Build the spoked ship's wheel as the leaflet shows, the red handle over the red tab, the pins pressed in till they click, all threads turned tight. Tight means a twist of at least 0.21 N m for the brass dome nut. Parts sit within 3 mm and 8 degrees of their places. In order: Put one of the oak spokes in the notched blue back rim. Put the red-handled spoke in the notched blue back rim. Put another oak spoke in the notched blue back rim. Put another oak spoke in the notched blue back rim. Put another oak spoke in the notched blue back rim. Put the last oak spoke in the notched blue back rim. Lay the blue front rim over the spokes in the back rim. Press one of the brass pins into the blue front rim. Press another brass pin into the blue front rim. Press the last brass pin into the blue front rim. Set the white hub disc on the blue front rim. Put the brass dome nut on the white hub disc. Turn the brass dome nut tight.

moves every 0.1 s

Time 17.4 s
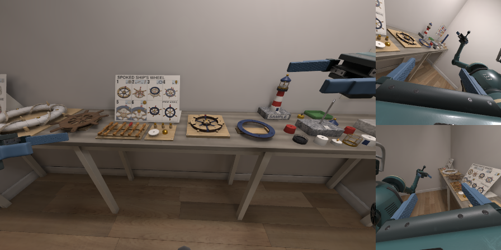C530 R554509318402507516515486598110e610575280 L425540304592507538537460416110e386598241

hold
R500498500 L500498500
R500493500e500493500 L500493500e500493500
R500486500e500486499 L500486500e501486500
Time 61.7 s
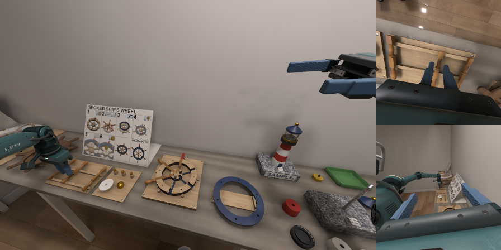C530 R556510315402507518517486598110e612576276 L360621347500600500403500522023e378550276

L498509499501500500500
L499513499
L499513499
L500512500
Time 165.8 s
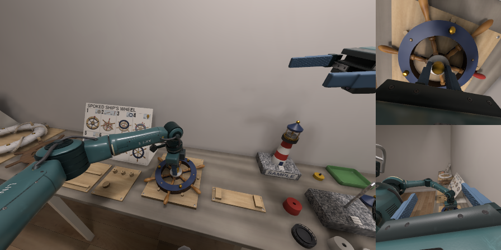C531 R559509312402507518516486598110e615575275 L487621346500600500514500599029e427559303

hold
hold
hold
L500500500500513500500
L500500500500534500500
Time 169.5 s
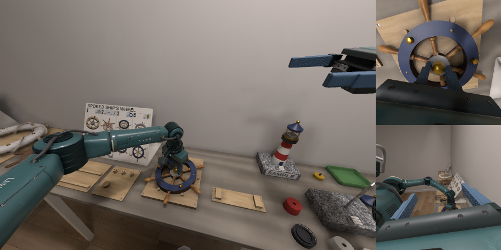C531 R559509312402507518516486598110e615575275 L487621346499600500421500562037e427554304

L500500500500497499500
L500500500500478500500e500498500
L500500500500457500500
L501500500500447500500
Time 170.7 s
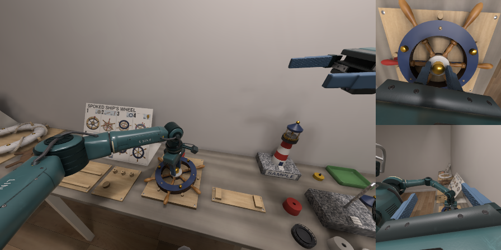C530 R556508315402507518517486598110e612574277 L485620349500600500469500405037e424554307

L500500500500446500500
L500500500500446500500
L500500500500445501500
L499500500500446501500
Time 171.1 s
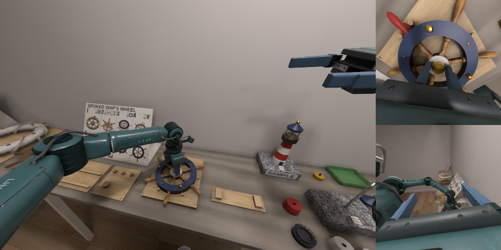C531 R559509312402507518516486598110e615575275 L488621346500600500547500412037e427555304

L500500500500446500500
L500500500500446500500
L500500500500445500500
L500500500500445500500
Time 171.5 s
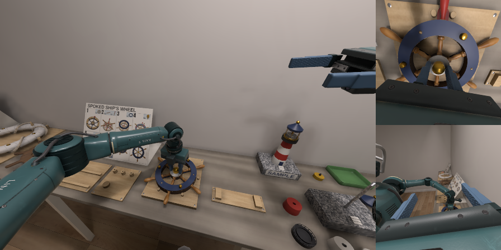C531 R559509312402507518516486598110e615575275 L487621346500600500596500473037e427556303

L500500500500446500500
L500500500500446500500
L500500500500446500500
L500500500499445500500
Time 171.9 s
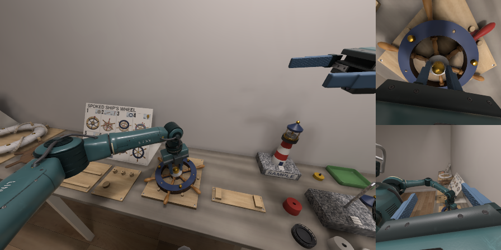C531 R559509312402507518516486598110e615575275 L487621346500600500591500542037e427557303

L500500500499446500500
L500500500500446500500
L500500500500449500500
L500500500500467500500
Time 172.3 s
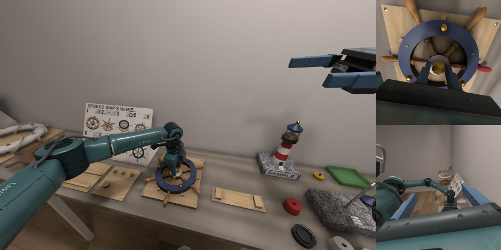C531 R559509312402507518516486598110e615575275 L487621346500600500525500597037e426559303

hold
hold
L500500500500500500464
hold
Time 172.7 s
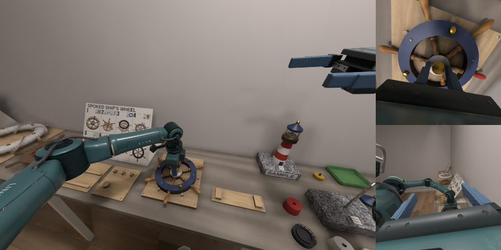C531 R559509312402507518516486598110e615575275 L487621346500600500514500599033e427559303

hold
hold
L500500500500504500500
L500500500500523500500
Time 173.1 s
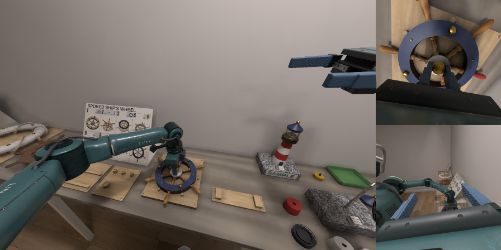C531 R559509312402507518516486598110e615575275 L487621346500600500516500599029e427559303

L500500500500543500500
L500500500500552500500
L500500500500554500500
L500500500500555500500
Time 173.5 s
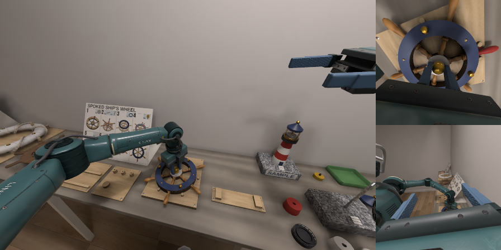C531 R559509312402507518516486598110e615575275 L487621346500600500576500565029e427558303

L500500500500554500500
L500500500500554500500
L500500500500554500500
L500500500500555500500
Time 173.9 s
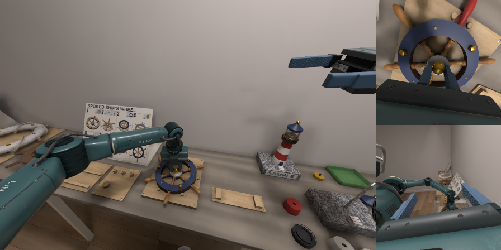C531 R559509312402507518516486598110e615575275 L487622346500600500600500500029e427557303

L500500500500554499500
L500500500500554499500
L500500500500555499500
L500500500500555499500
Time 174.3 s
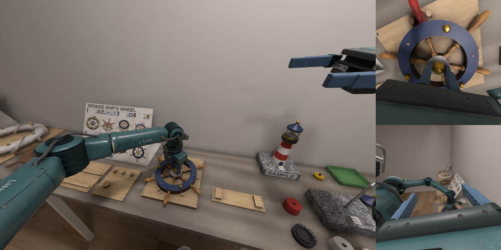C531 R559509312402507518516486598110e615575275 L487622346499600500562500421029e427556304

L500500500500554499500
L500500500500554499500
L500500500500554499500
L500500500500554499500
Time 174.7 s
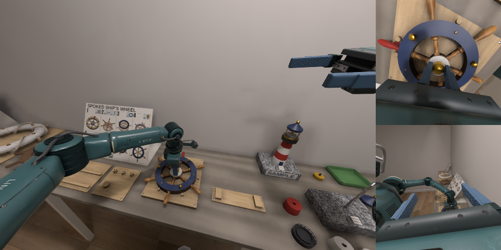C531 R559509312402507518516486598110e615575275 L488622346500600500486500401029e427555304

L500500500500554500500
L500500500500555500500
L500501500500554500500
L500501500500554500500
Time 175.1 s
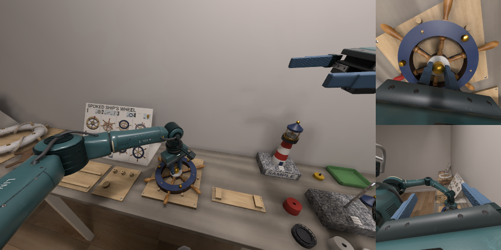C531 R559509312402507518516486598110e615575275 L488622346500600500419500441029e427555304

L500501500500554499500
L500501500500555499500
L500501500500555500500
L500501500500555500500
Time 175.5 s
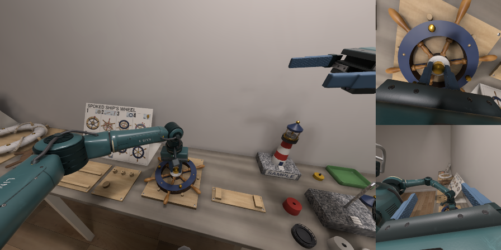C531 R559509312402507518516486598110e615575275 L487622346500600500402500517029e427554304

L500500500500551499500
L500500500500532499500
hold
hold
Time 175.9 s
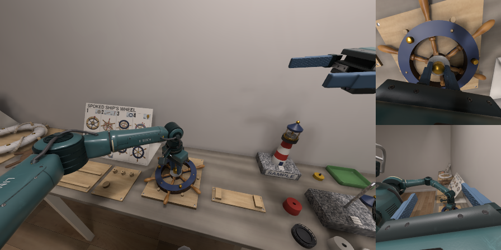C531 R559509312402507518516486598110e615575275 L487622346500600500421500562029e427554304

hold
L500500500500500500510
L500500500500500500508
hold
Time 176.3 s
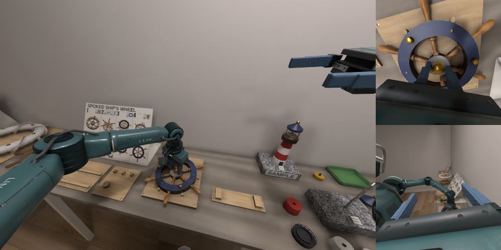C531 R559509312402507518516486598110e615575275 L487622346499600500421500562037e427554304

hold
L500500500500488499500
L500500500500467500500
L500500500500451500500e501498501
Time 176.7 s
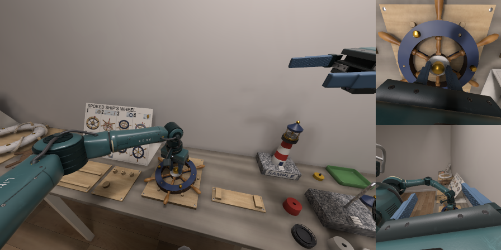C531 R559509312402507518516486598110e615575275 L487622346500600500406500534037e427554304

L500500500500446500500
L500500500500445500500
L500500500500445500500
L500500500500446500500
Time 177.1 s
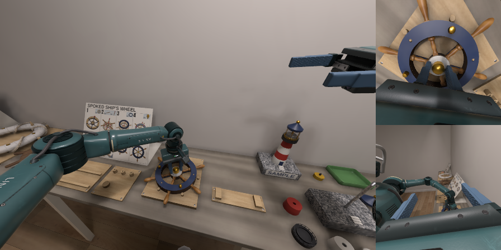C531 R559509312402507518516486598110e615575275 L487621346500600500407500465037e427554304

L500500500500446500500
L500500500500446500500
L500500500500446500500
L500500500500446500500
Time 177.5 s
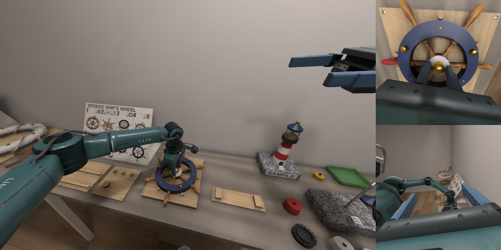C531 R559509312402507518516486598110e615575275 L488621346500600500460500408037e427555304

L500500500499445500500
L500501500499446500500
L500501500500446500500
L500500500500445500500
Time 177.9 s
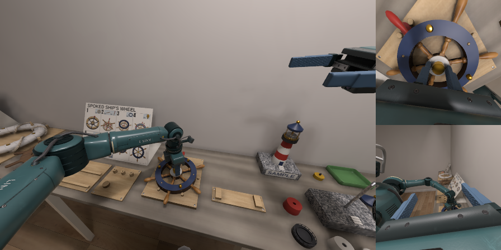C531 R559509312402507518516486598110e615575275 L487622346500600500548500412037e427556304

L500499500500446500500
L500500500500446501500
L500500500500446501500
L500500500500446500500e500499500
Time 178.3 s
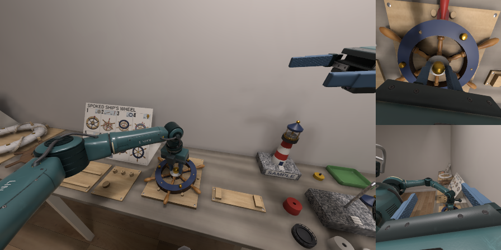C531 R559509312402507518516486598110e615575275 L488621346500600500593500464037e427556303

L500500500500445500500
L500500500500445500500
L500501500500446500500
L500500500500445500500
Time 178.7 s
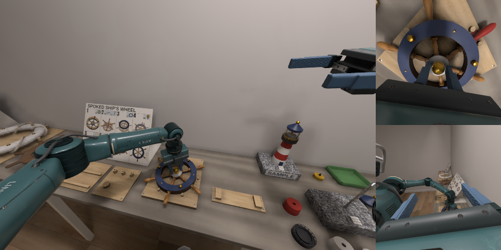C530 R556508315402507518517486598110e612574277 L485621349500600500586500551037e424556306

L500500500499446500500
L500500500499446500500
L500500500500446500500
L500500500500457501500
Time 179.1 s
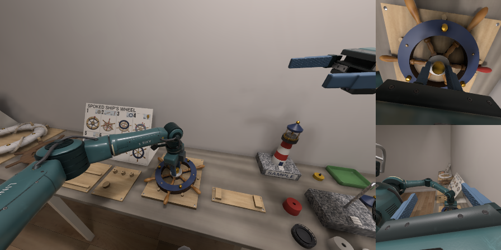C530 R556508315402507518517486598110e612574277 L485621349500600500524500597037e424557306

L500500500500479500500
L500500500500495500500
hold
L500500500500500500464
hold
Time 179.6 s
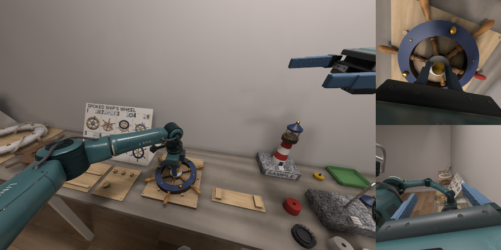C530 R556508315402507518517486598110e612574277 L485621349500600500514500599035e424558306

hold
hold
L500500500500512500500
L500500500500534500500
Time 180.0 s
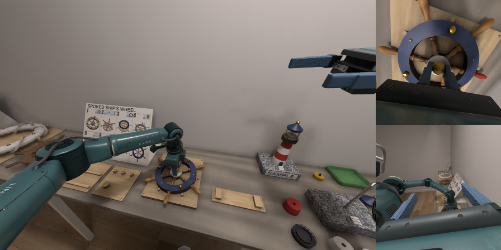C530 R556508315402507518517486598110e612574277 L485621349500600500520500598029e424558306

L500500500500549500500
L500500500500553500500
L500500500500554500500
L500500500500555500500
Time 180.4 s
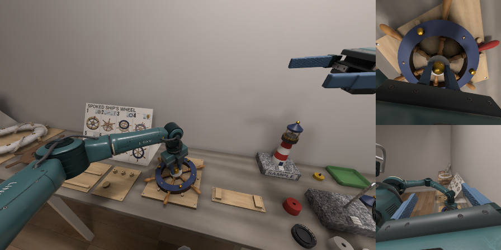C530 R556508315402507518517486598110e612574277 L485621349500600500582500557029e424557306

L500500500500554500500
L500500500500554500500
L500500500500554500500
L500500500500555499500
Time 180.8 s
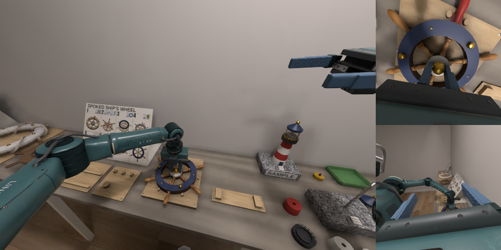C530 R556508315402507518517486598110e612574277 L485621349500600500598500480029e424556306

L500500500500554499500
L500500500500555499500
L500500500500555499500
L500500500500555499500
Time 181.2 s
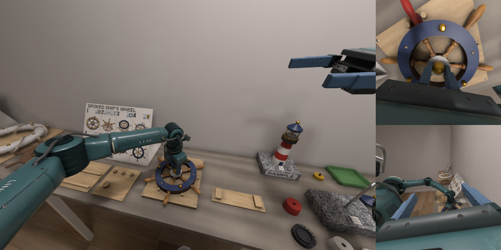C530 R556508315402507518517486598110e612574277 L485621349499600500554500416029e424555307

L500500500500554499500
L500500500500554499500
L500500500500554500500
L500500500500555500500
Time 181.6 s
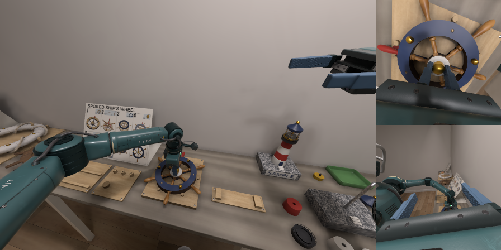C530 R556508315402507518517486598110e612574277 L485621349500600500477500403029e424554307

L500500500500554500500
L500500500500555500500
L500500500500545500500
L500500500500529500500
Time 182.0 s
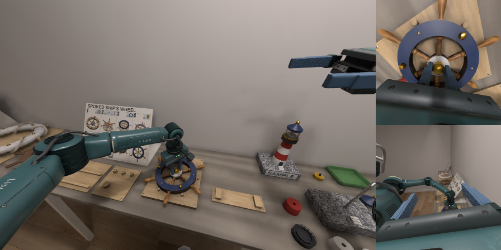C530 R556508315402507518517486598110e612574277 L485621349500600500416500445029e425554307

L500500500500517500500
L500500500500513500500
L500500500500513500500
L500500500500513500500
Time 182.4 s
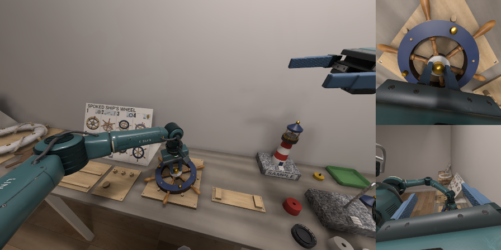C530 R556508315402507518517486598110e612574277 L485621349500600500406500465029e425554307

L500500500500513500500
L500500500500513500500
L500500500500513500500
L500500500500514500500
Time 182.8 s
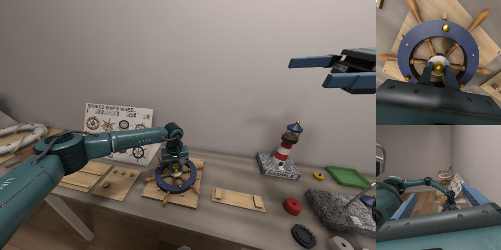C530 R556508315402507518517486598110e612574277 L485621349500600500402500482029e425553307

L500500500500514500500
L500500499500514500500
L500500499500511500500
L500500500
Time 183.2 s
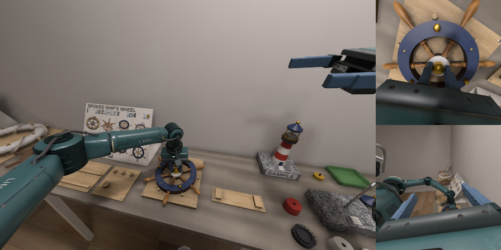C530 R556508315402507518517486598110e612574277 L485621349500600500400500499029e424553307

hold
L500500500500501500500
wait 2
L500500500500501500519
hold
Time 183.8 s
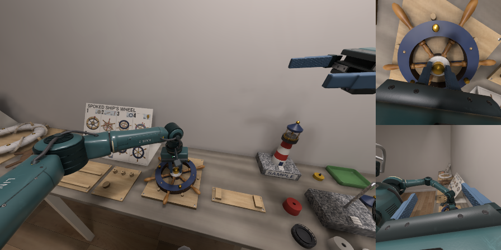C530 R556508315402507518517486598110e612574277 L485621349500600500400500501036e424553307

hold
hold
hold
hold
L500496500
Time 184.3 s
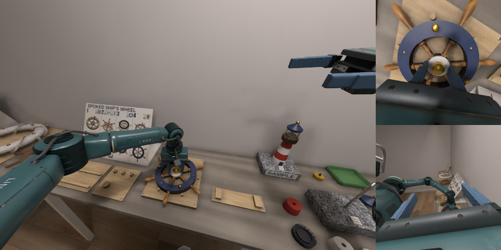C530 R556508315402507518517486598110e612574277 L485621349500600500400500501048e424553307

L500488500
L499478499500498500500
L498468497500494500500
L497467494500489500500
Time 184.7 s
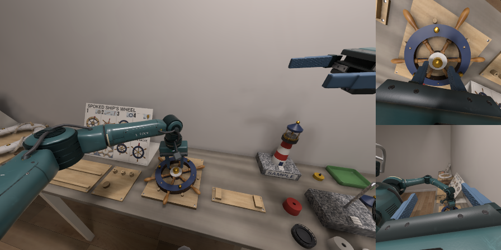C530 R556508315402507518517486598110e612574277 L484610348500600501400500495048e423549307

L497473491500484500500
L496481489499482500500
Re500501500 L496485489499481500500e491489497
L496486489500481500500
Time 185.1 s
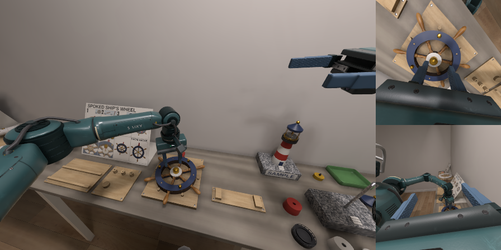C531 R559509312402507518516486598110e615575274 L485603341500600500405500468048e422545303

L496487489500481500500
L496488489500482500500
L495488489500482500500
L496487488499481500500
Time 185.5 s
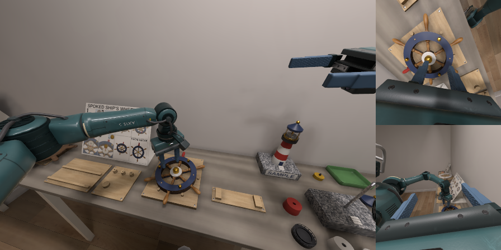C531 R559509312402507518516486598110e615575275 L484598336500600501415500447048e417542301

L496487489499481500500
L496488489500482500500
L496488489500482500500
L496490491500485500500
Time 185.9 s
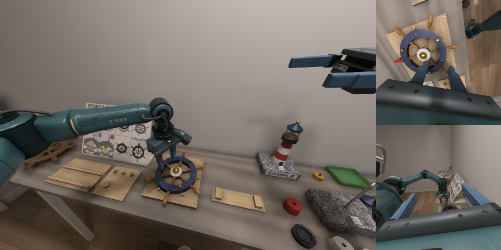C531 R559509312402507518516486598110e615575275 L482592331500600500435501424048e414539300

L497493494500489500500
L499496496499494500500
hold
hold
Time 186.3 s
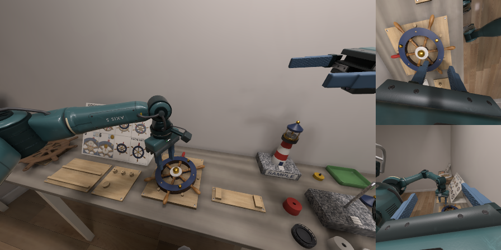C531 R559509312402507518516486598110e615575275 L481591330500600500441500419048e413538299

hold
hold
hold
hold
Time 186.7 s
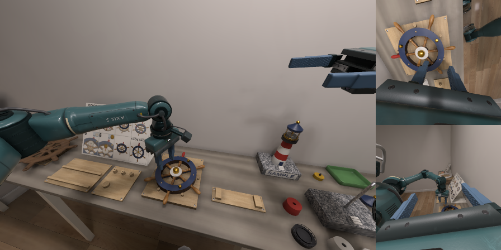C531 R559509312402507518516486598110e615575275 L481591330500600500441500419048e413538299

hold
hold
